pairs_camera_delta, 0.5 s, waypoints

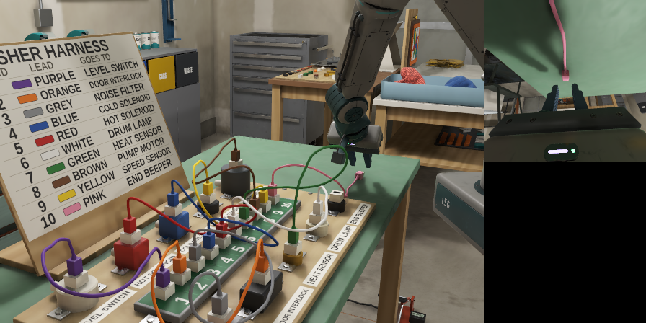R 280 -1 1227, 31 53 79, -89 -13 43, 26. Base. Camera 417, 0 -95 -30

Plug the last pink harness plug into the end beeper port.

position x=+1 y=+27 z=+9 rotation rx=+2.0 ry=+2.5 rz=+0.1 | base forward=+0 left=+0 turn_left=+0.0
